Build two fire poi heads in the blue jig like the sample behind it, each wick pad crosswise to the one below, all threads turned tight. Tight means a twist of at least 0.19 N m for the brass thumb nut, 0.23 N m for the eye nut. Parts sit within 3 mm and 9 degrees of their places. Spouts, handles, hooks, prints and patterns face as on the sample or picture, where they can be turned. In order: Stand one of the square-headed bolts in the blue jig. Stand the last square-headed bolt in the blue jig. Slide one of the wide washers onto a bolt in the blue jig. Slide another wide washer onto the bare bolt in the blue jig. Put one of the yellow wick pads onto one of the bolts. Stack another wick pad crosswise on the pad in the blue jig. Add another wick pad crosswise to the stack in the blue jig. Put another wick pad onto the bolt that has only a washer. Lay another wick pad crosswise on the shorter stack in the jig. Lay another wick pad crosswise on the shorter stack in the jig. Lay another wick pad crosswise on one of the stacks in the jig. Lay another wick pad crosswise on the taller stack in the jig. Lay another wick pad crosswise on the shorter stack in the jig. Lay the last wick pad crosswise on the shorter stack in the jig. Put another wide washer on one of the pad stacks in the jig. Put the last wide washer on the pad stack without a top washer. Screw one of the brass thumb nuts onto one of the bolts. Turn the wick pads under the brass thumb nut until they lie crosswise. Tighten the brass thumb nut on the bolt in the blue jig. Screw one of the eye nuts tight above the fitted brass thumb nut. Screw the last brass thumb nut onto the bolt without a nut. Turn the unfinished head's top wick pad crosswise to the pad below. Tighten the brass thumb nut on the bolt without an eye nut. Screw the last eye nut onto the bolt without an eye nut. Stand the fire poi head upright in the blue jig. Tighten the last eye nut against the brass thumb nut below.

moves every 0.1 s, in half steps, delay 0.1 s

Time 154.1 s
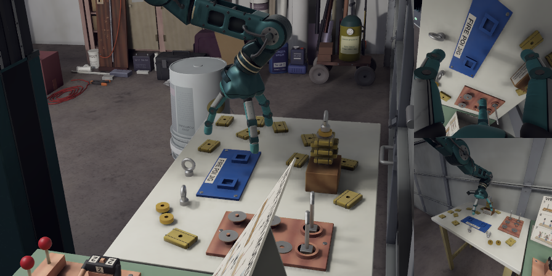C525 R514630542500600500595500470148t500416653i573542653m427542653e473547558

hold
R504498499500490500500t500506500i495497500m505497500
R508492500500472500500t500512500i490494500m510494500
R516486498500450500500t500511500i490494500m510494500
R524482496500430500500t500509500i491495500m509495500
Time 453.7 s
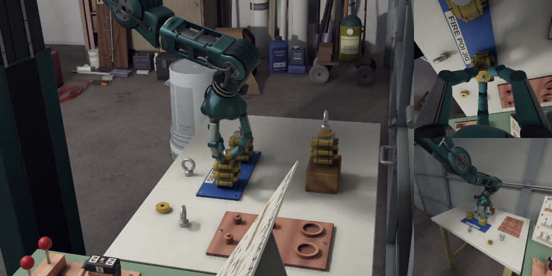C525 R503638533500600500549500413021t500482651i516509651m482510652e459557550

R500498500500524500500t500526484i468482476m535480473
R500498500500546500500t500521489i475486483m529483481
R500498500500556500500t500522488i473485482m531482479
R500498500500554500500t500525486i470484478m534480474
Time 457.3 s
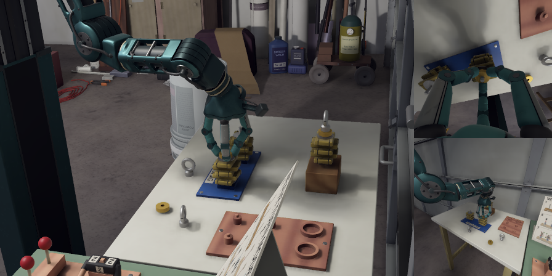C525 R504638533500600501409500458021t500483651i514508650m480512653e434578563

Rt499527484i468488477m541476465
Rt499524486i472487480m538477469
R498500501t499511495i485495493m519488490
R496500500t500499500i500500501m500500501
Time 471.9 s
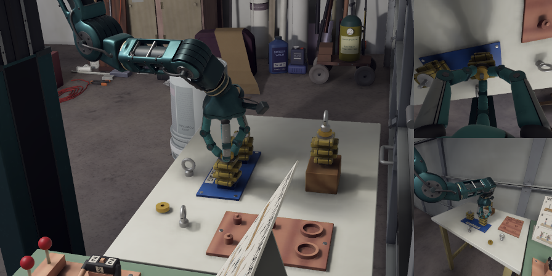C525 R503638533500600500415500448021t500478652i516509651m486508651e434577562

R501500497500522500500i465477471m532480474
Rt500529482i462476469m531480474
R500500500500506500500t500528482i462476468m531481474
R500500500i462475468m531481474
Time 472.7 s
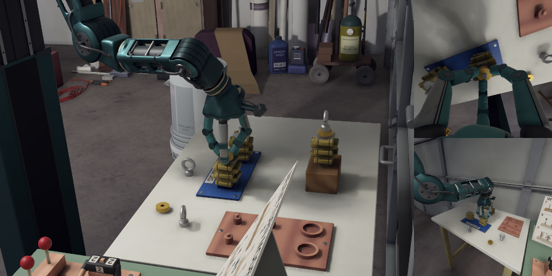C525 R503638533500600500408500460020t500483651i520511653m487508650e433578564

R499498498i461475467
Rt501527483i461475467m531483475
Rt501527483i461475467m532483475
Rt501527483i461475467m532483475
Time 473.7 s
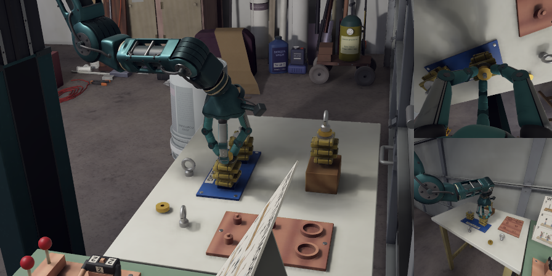C525 R503638533500600500408500460026t500480651i522513654m484509651e433578563

Rt500498499i501501499m499501499
Rt500493500i503502499m494504500
Rt500493501m492505501
Rt500495502i501501500m494503502
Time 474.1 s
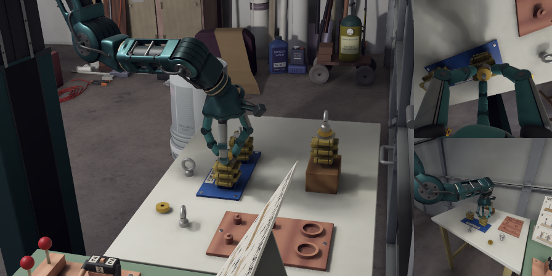C525 R503638533500600500408500461033t500476651i524514653m481511651e433578564

hold
hold
hold
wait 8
R497476499500498500500i499500500
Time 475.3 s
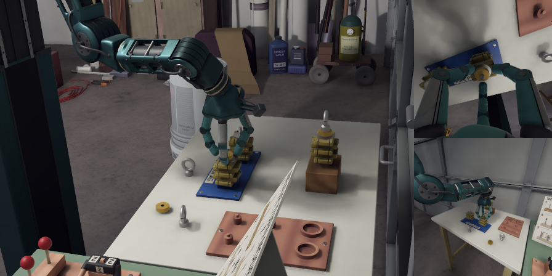C525 R503638533500600500408500461039t500472653i524514653m476514653e433578564

R493454495500494500500
R475452481500482500500
R454468469500470500500
R434498457500458500500
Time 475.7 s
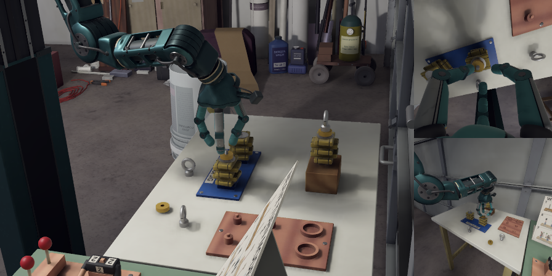C525 R499630530500600500412500452038t500472653i524514653m476514653e432578563

R426526450500452500500
R426548450501454502500
R436556456501460502500
R454552469498470501500
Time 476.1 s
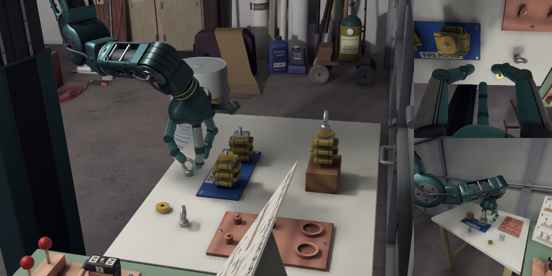C525 R484636520500600500432500427038t500472653i524514653m476514653e429578557

R472540480498482501500
R487524493498492501500
R496508497500496500500
hold
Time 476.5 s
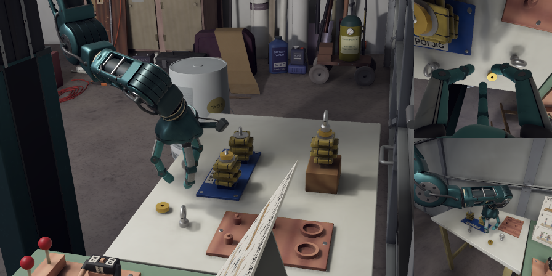C525 R479643517500600500441500419038t500472653i524514653m476514653e428577554

hold
R501500497492488493500t500501500m501500500
R500498496484470486500t500506498i493496497m507496497
R497498495477448485500t500502500i498499500m502499500
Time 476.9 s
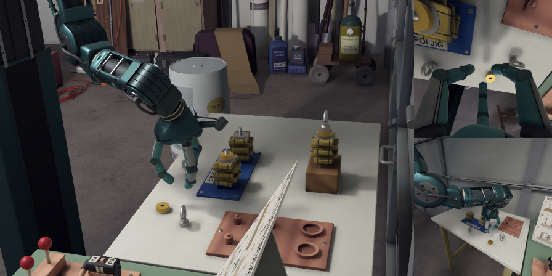C525 R479643516504600496447499415037t500473653i523514652m477513653e428577554

R497496490473430487500t500506498i492496497m508496497
R498498487470418493500t500499501i502501501m498501501
R500498487470414497500
R502498486469414504500t500497501
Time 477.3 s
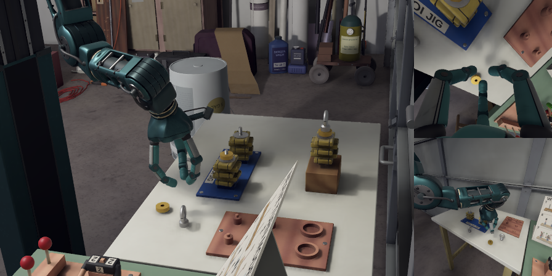C525 R479643514518597482495483402028t500477652i519511651m481511651e426578557

R501498484469414509500i502501501
R502496486469412513500
R500496487468414516500
R500498487469414518500
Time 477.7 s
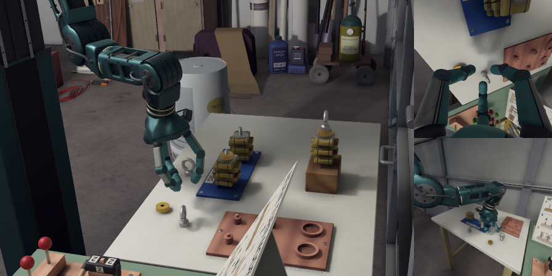C525 R479642510526593474555464425034t500475652i522513652m479512652e428578559

R499498485470414521500
R501496484470416524500
R501498484471416528500
R501500484472416529500
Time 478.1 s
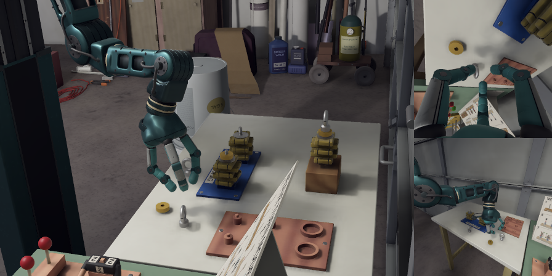C525 R479641507528591471592465480034t500475652i522513652m478512652e429579562

R501498484475416530500
R499498485477416529500
R499498485479416530500
R499500485482414531500
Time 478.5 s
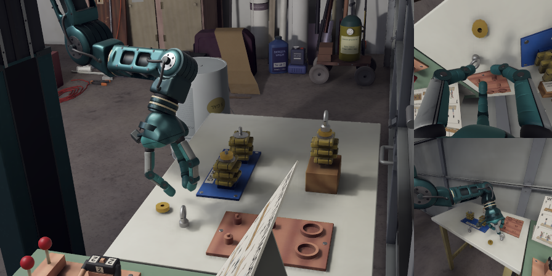C525 R479641503526592472589488543034t500475652i522513652m478512652e428580566

R503498483485414532500
R501500484487414533500
R501500484491414531500
R501502484497414530500
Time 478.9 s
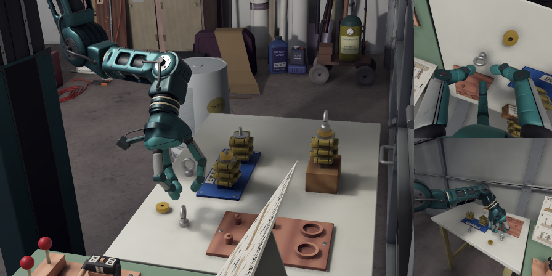C525 R480641500520595478546511588034t500475652i522513652m478512652e425582568

R500502482502414530500
R500504482508418530500
R501506484513426527500
R503506487515442522500
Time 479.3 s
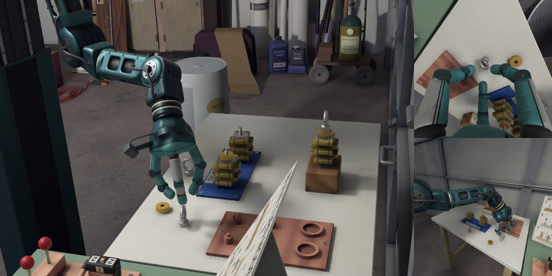C525 R480642496507599492479509597034t500475652i522513652m478512652e425581564

R500508491514462515500
R498506496509482509500
hold
hold
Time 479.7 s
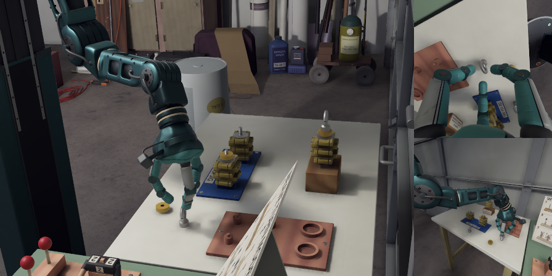C525 R479643495500600500461500592034t500475652i522513652m478512652e427579560

R500498500500500500500
hold
hold
R501506502
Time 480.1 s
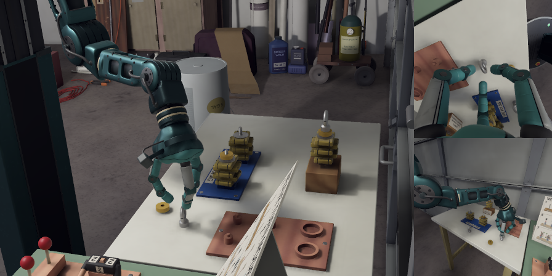C525 R479643495500600500461500592034t500475652i522513652m478512652e427579559

R501512502500498500500
R501524502
R500532500
R500536500
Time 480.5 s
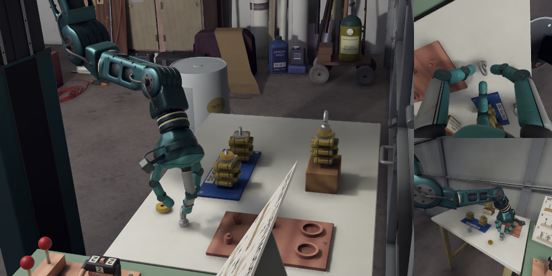C525 R480647496500600500460500592034t500475652i522513652m478512652e428578559

R500536500
R500536500
R500534500
R500524500
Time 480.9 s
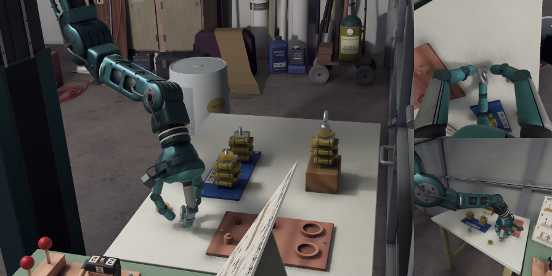C525 R480655496500600500461500592034t500475652i522513652m478512652e429578558

R500514500
R500506500
hold
hold
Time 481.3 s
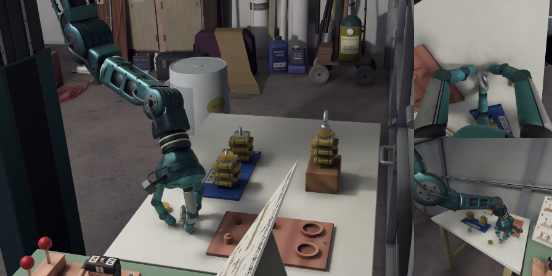C525 R480657496500600500461500592034t500475652i522513652m478512652e430577557

Rt500505500i496498500m504498500
hold
Rt500505500
Rt500505500i496498500m504498500
Rt500505500i496498500m504498500
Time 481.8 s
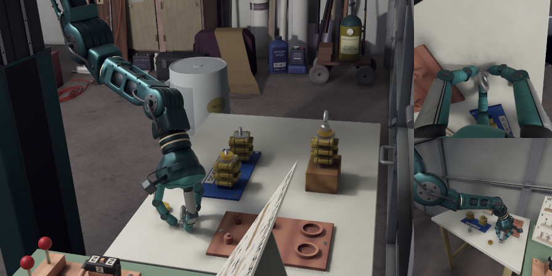C525 R480657495500600500461500592026t500480652i519511652m482511652e430577557

Rt500505500i496498500m504498500
Rt500505500i496498500m504498500
Rt500503500i499499500m501499500
Rt500503498i496498498m504498498
Rt500506496i492495495m508495495
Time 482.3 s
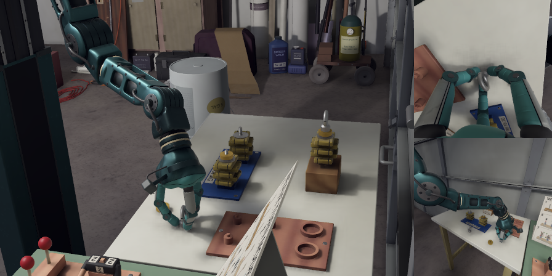C525 R480657495500600499461501592017t500485653i516509653m485509653e430577557

Rt500508496i489494494m511494494
hold
hold
hold
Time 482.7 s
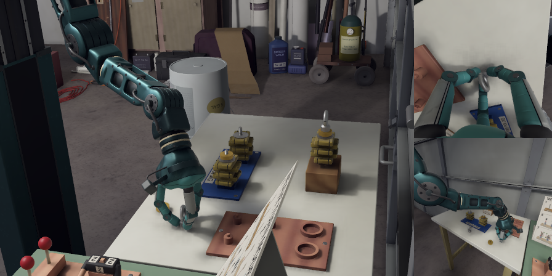C525 R480657495500600500461501592015t500486652i514508652m486508652e430577557

R497500504
R497490504e500488500
R498480501e502476499
R502478499e503476496
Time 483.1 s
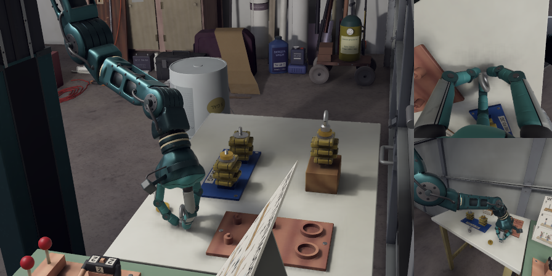C525 R479656496500600500461500592015t500486652i515508652m486508652e430576557

Re502490499
R500498500
hold
hold
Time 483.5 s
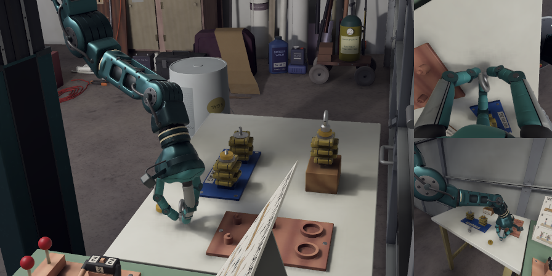C525 R480654496500600500461500592015t500486652i515508652m486508652e430573557

R512484519500502500500
R524466539500506500500
R541448565500508500500
R552436582501508502500
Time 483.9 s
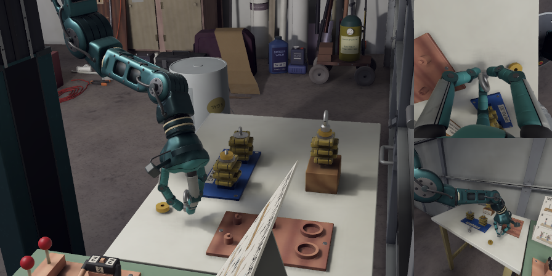C525 R483649501500600500463500593015t500486652i515508652m486508652e429575560

R561430591501510502500
R561432592500510500500
R561438591500510500500
R553450585503508501500
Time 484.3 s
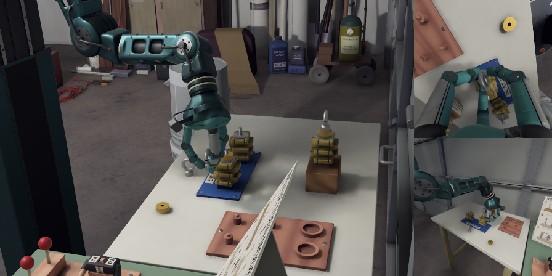C525 R495635520500600499469501595015t500486652i515508652m486508652e431576568

R543474564503506501500
R528498542
R512506521500502500500
R505502506502502499500
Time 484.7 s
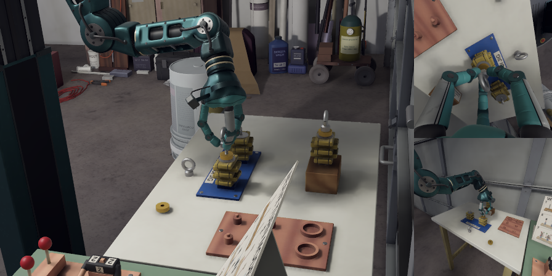C525 R503631532500600500473500596015t500486652i515508652m486508652e436575572

R499500498
hold
hold
hold
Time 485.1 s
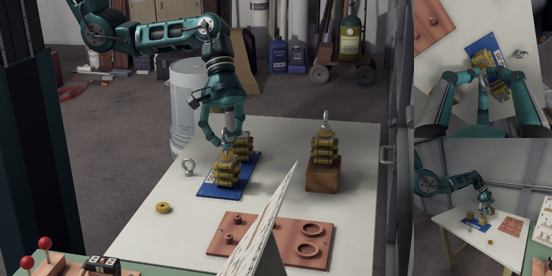C525 R503631532500600501474499597015t500486652i515508652m486508652e437575572

R501506502
R501512502498500501500
R500514500
R500510500
R500508500
